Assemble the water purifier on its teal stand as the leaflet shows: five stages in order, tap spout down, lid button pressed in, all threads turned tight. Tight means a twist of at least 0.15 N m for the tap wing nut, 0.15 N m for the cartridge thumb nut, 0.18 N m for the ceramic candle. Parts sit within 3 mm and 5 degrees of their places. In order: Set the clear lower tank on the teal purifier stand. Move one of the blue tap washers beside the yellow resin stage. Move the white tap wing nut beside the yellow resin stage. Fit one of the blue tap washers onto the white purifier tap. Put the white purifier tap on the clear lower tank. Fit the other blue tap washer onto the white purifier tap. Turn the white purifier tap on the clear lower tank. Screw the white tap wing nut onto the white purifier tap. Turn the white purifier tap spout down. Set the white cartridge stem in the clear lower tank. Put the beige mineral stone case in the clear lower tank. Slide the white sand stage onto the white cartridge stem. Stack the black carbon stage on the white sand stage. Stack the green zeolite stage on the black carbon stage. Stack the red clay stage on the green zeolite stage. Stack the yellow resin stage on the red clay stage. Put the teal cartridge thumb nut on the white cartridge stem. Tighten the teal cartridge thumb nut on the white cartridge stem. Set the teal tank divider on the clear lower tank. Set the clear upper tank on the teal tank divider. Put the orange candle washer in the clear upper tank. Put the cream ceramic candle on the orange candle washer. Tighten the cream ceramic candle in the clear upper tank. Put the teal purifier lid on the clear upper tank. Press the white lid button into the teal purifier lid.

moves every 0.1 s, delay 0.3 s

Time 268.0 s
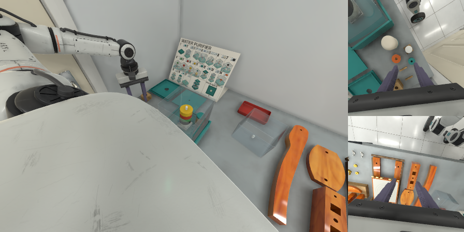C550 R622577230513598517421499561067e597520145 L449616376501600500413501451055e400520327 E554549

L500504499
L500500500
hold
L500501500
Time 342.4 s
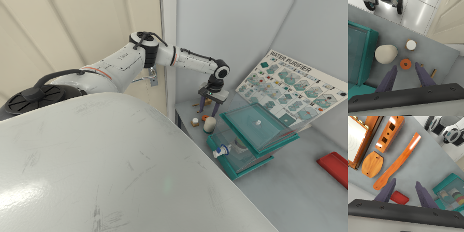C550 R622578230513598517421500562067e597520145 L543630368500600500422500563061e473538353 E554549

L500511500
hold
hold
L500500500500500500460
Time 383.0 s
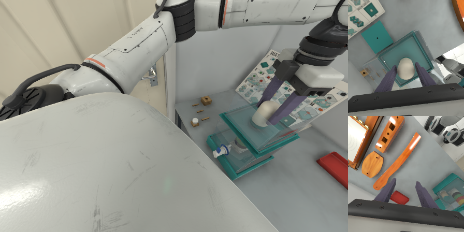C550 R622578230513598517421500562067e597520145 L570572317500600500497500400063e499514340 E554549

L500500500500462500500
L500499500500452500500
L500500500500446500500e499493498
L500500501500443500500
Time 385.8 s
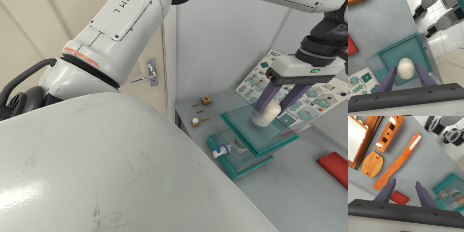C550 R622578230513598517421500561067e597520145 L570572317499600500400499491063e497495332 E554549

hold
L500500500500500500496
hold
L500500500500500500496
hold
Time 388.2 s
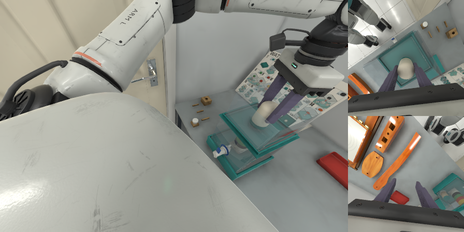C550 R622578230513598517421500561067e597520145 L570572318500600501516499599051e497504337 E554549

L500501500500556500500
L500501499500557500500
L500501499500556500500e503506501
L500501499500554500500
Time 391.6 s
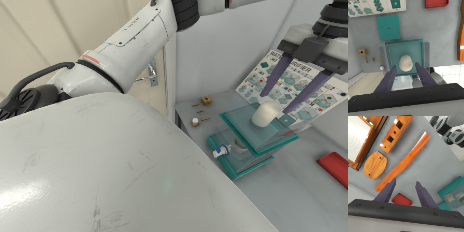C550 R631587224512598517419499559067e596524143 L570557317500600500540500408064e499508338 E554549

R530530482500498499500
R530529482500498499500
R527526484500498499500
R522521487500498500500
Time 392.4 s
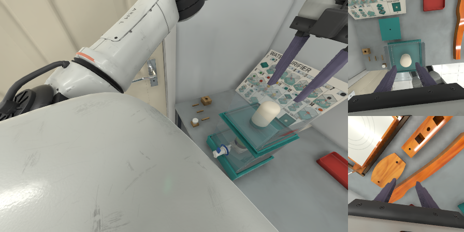C550 R656611210510598518416499554067e597532144 L569549317500600500540500408064e499503335 E554549

hold
hold
hold
R499499499
hold
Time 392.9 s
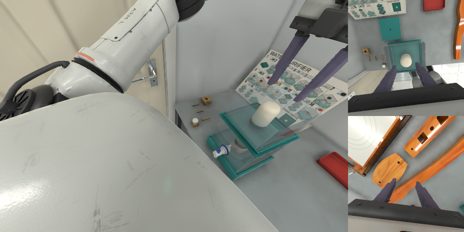C550 R656612210511598518416500554067e598533144 L569549318500600500540500409064e499503335 E554549

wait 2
B500500502
B500500510
B500500522
R500500501 B500500534
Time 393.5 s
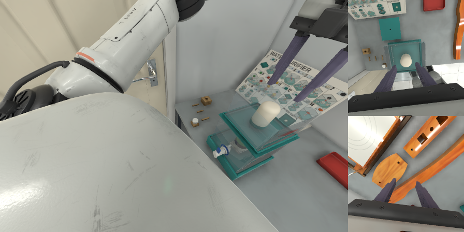C550 R656612209511598518416500554067e597533144 L570549318500600500540500409064e499503335 E554549

R500500502 L499500501 B500500544
B500500553
B500500561
R500500501 L499500501 B500500567
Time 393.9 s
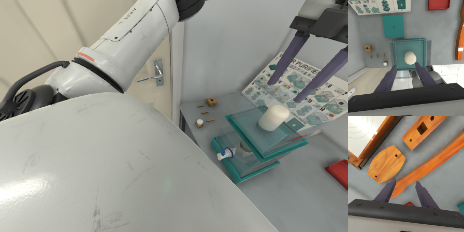C550 R656612209511598518416500554067e597533144 L569549318500600500540500409064e499503335 E554549

B500500572
B500500576
Re500497501 B500500578
B500500577
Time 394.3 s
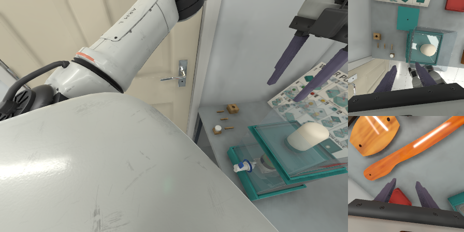C550 R656612210511598518416499554067e598533144 L569549318500600500540500409064e499503335 E554549

B500500575
B500500571
B500500566
B500500559
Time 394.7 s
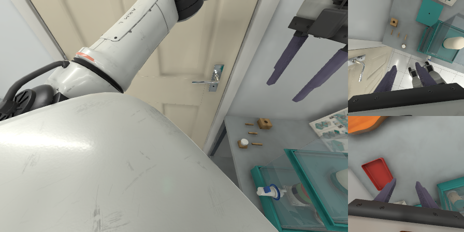C550 R656612210511598518416500554067e598532144 L569549318500600500540500409064e499503335 E554549

B500500551
B500500541
R500500499 L501500499 B500500531
B500500520
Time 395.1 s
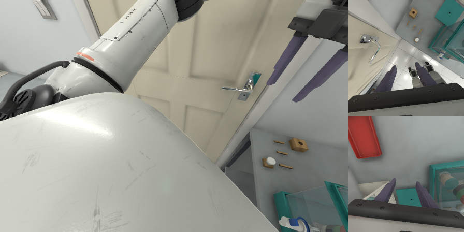C550 R656612210511598518416500554067e598532144 L569549318500600500540500409064e499503335 E554549

R500500498 L501500499
L501500499
R500500499
hold
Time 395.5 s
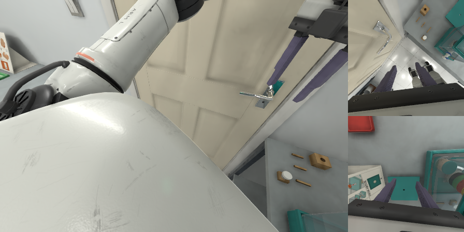C550 R656612210511598518416500554067e598532145 L569549318500600500540500409064e499503335 E554549

hold
R500500500 E499500
E488500
E465499
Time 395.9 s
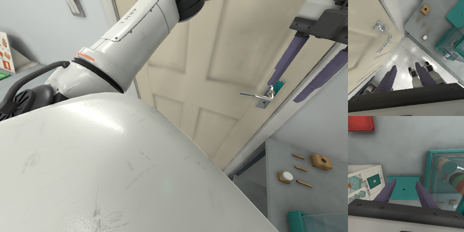C550 R656612209511598518416500554067e598532144 L570549317500600500540500409064e500503335 E554549

E435498
E404497
E378496
E358496
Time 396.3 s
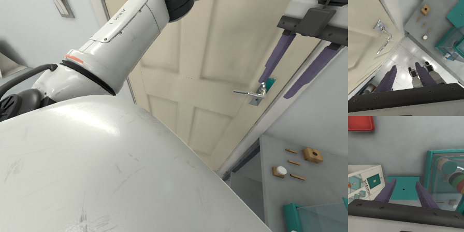C549 R658612222510598519412500547067e604532152 L562550323500600500548500412064e491503335 E550549

E346495
E342495
E347495
E362496
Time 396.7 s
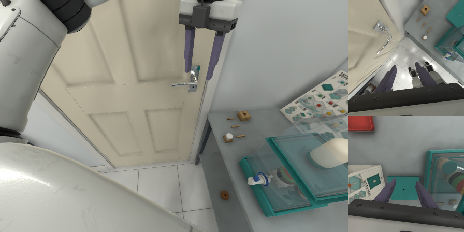C549 R640612305499598521400500496067e629532217 L506550343500600500586500449064e439503317 E519548

E384497
E413498
E447498
hold
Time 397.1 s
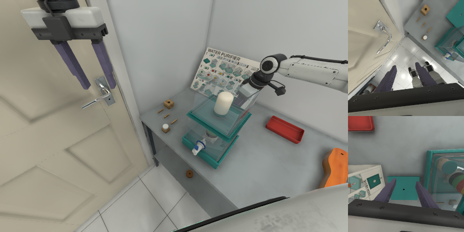C547 R565613376486598516423500436067e610533300 L436550325500600500599500511064e399504264 E482547

hold
hold
hold
hold
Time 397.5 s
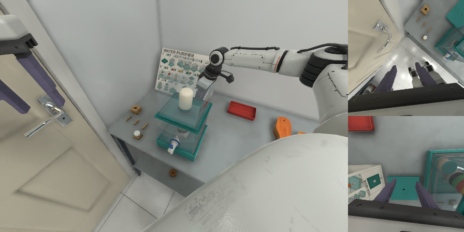C547 R529613388483598512441500419067e591533325 L415550308500600500594500534064e394504239 E468546

hold
R490504507502496504495
R479508515505492509500
R469512523507488513494
R462515528509486516500
R461516529509485517494
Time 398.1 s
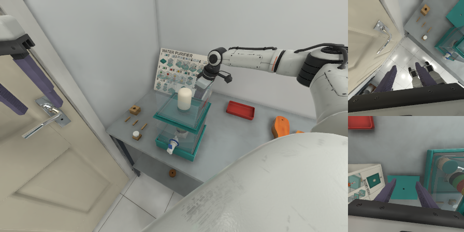C547 R526614389480597513443499418067e590534326 L415550308500600500594500535064e393504239 E468546

R465515526509486516500
R476516518507491511494
R488516509504496506500
R496509503502499503494
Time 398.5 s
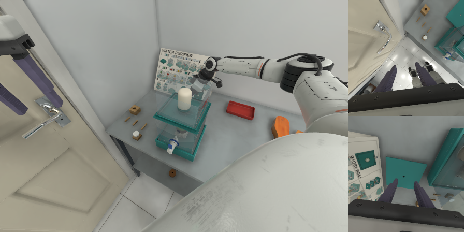C547 R511620400456589516461498408055e582541329 L415550308500600500594500535064e393504239 E468546

R499503501
R500500501500500500497
hold
hold
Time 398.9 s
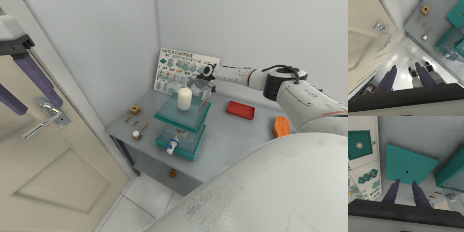C547 R504626404446582517470500405043e576548330 L415550308500600500594500535064e394504239 E468546

R499508500
R498516500
R497521500e491507501
R498520501
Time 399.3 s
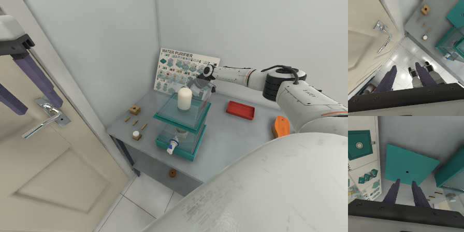C547 R504626405445582517470500405040e576548330 L415550308500600500594500535064e394504239 E468546

R499516501
R502512499
R511506494501501500500
R523503487
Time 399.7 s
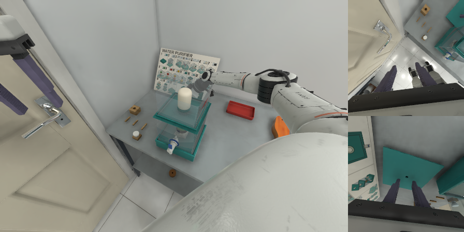C547 R503634405445582517470500405040e572552331 L415550308500600500594500535064e394504239 E468546

R531503484
R531503483
R530504483
R531504483
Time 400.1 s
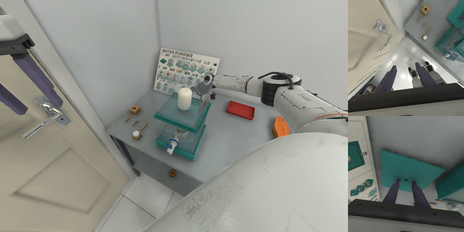C547 R506636404445581518469501405040e578552329 L415550308500600500594500535064e394504239 E468546

R532504483
R531504482
R531504482
R531504482e519489488
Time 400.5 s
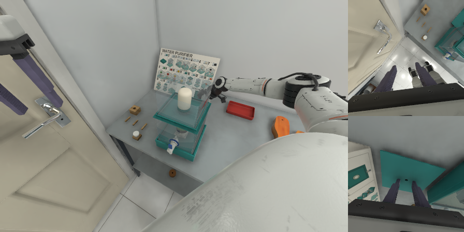C547 R520636396445581519469501405040e590550324 L415550308500600500594500535064e394504239 E468546

R531504483
R532504483
R532504482
R531504482
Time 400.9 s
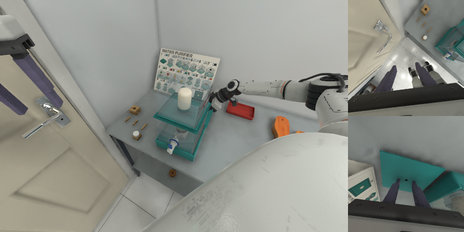C547 R533636389445581519469501405040e600546317 L415550308500600500594500535064e394504239 E468546

R531504482
R531504483
R531504483
R531504482
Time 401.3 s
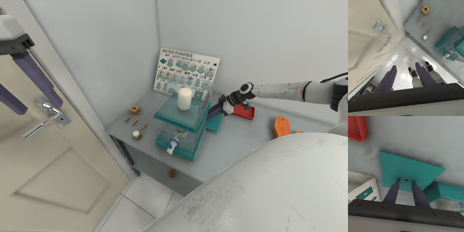C547 R544636383445581519469501405040e608542311 L415550308500600500594500535064e394504239 E468546

R531504480499499498500
R529504479
R521504474
R513504469
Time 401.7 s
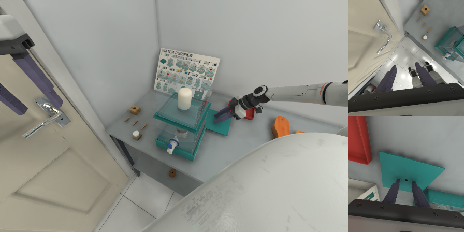C547 R559636376445581519469501405040e613538304 L415550308500600500594500535064e394504239 E468546

R505504466
R498504464
R495504464
R494504464
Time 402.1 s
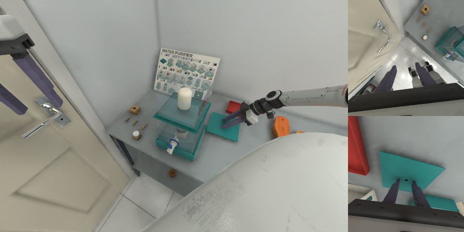C547 R568636366445582518469501405040e618532298 L415550308500600500594500535064e394504239 E468546

R494504464
R494504464e507494482
R494504464e507496481
R494504464e506496481
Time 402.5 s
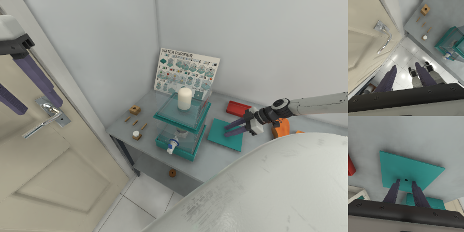C547 R566636351446582519469501405040e621526291 L415550308500600500594500535064e394504239 E468546

R494504464
R493504464
R494504464
R494504463
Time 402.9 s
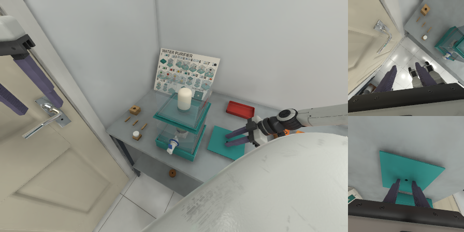C547 R564636339446582518469501405040e624523283 L415550308500600500594500535064e394504239 E468546

R494504464
R494504465
R494504465
R494504464
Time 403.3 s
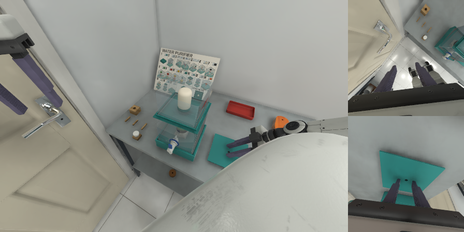C547 R561636323446582518469501405040e625519276 L415550308500600500594500535064e394504239 E468546

R494504465
R495504469
R497504480
hold
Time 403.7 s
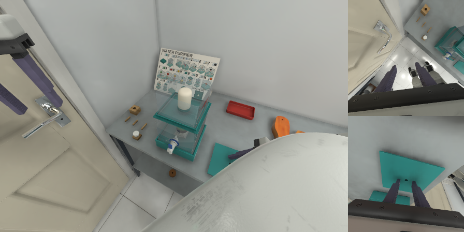C547 R559636308446582518469501405040e626517269 L415550308500600500594500535064e394504239 E468546

hold
hold
R500496499
R500487500
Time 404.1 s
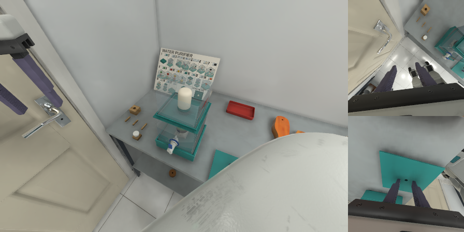C547 R557636300446582518469501405040e626517265 L415550308500600500594500535064e394504239 E468546

R499478501501500500500
R499475500e494476490
R499478499e493479493
R500484500e495486492
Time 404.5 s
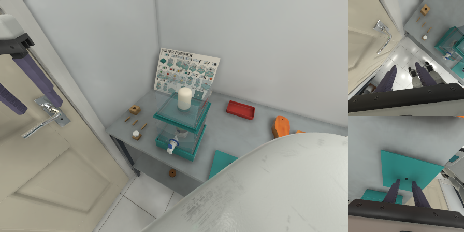C547 R557634300446582518469500405040e625514264 L415550308500600500594500535064e394504239 E468546

R500492501e498494493
Re500499497
R500500500
hold
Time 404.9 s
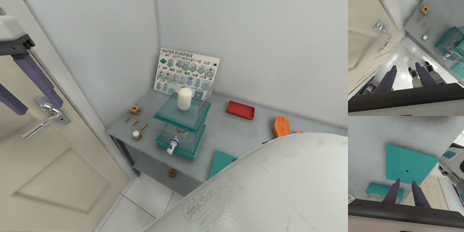C547 R557624300446582518469501405040e623505261 L415550308500600500594500535064e394504239 E468546

B500500499
B500500495
B500500487
B500500478
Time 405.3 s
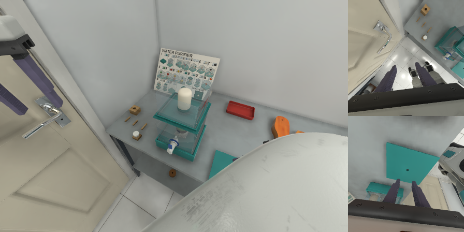C547 R557624300446582518469501405040e623505260 L415550308500600500594500535064e393504239 E468546

L501500501 B500500469
B500500460
B500500452
R501500499 B500500444
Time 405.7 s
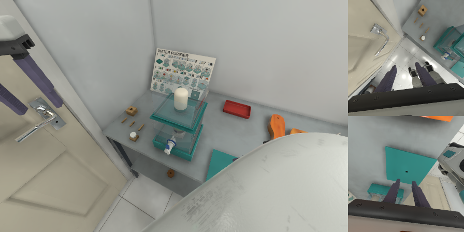C547 R557624300446582518469501405040e623505260 L415550308500600500594500535064e394504239 E468546

L501500500 B500500438
B500500433
R500500500499500500500 B500500428
B500500424
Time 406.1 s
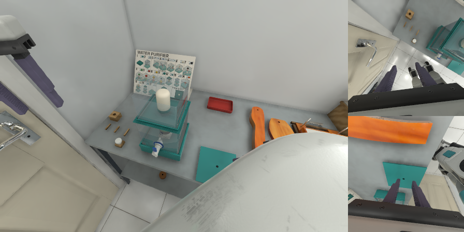C547 R557624300446582518469501405040e623505259 L415550308500600500594500535064e394504239 E468546

B500500422
B500500420
B500500420
B500500421
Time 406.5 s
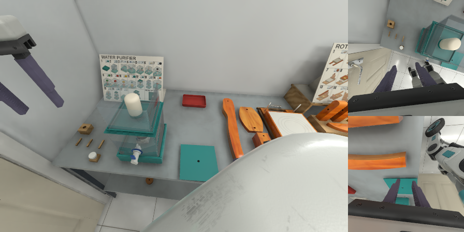C547 R557623300446582518469500405040e623505260 L415550308500600500594500535064e394504239 E468546

B500500422
B500500425
B500500429
B500500434
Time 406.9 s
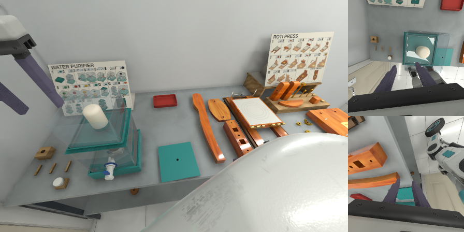C547 R557624300446582518469500405040e623505260 L415550308500600500594500535064e394504239 E468546

B500500440
B500500446
B500500454
B500500462
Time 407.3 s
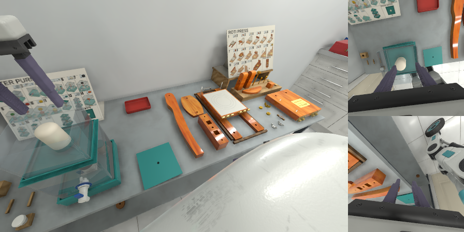C547 R557624300446582518469500405040e623505259 L415550308500600500594500535064e394504239 E468546

B500500470
R499500501 L499500500 B500500479
B500500489
L499500499 B497500497
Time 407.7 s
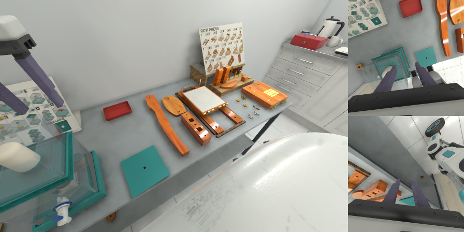C547 R557624300446582518469500405040e623505258 L415550308500600500594500535064e394504241 E468546

B487500500
R500500499 B472500500
B458500500
B448500500
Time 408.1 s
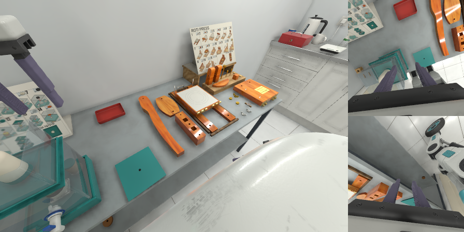C547 R557624300446582518469500405040e623505260 L415550308500600500594500535064e394504239 E468546

B443500499
B443500499
B448500500
B457500500
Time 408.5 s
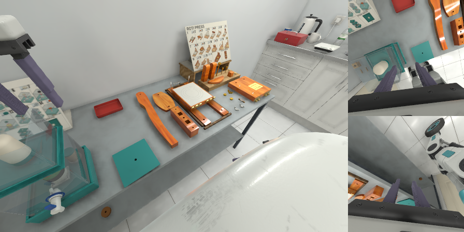C547 R557624300446582517469500405040e623505260 L415550308500600500594500535064e394504239 E468546

B469500500
B485500500
hold
hold
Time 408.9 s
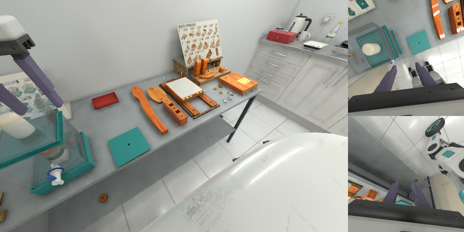C547 R557624300446582518469500405040e622505261 L415550308500600500594500535064e393504239 E468546

hold
hold
hold
hold
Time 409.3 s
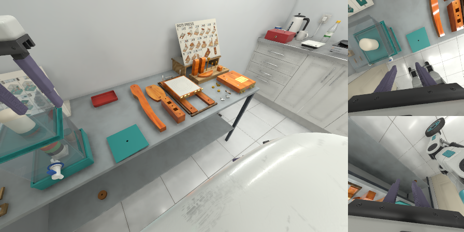C547 R557624300446582518469500405040e623505260 L415550308500600500594500535064e394504238 E468546

R499499501500500500492 L500500501500498499500
R494495507 L503496507500490495500
R487489514500500500478 L505492514501482489500
R479483523 L506490520501475485500
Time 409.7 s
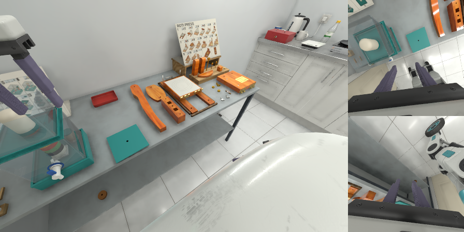C547 R557624300446582518469500405040e623505260 L415550308500600500594500535064e394504239 E468546

R472478529500500500478 L506488522501471484500
R469477534501502501500 L507487524501470484500e504502504
R467477536501504503493 L508487524501470483500e501502502
R465479538502506505500 L507487524502470483500e497502499
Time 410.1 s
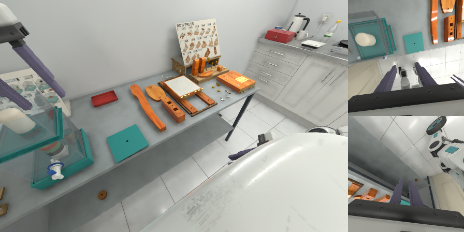C547 R552619306446582517469500405018e620501268 L417547313514599502581487557064e395505241 E468546

R464481540504509506500 L505487525502470483500
R464484541505513508500e482498535 L505486526501470483500
R464486542505515509500 L505485526501470483500
R463487543505515510500e471499541 L504486526502469483500
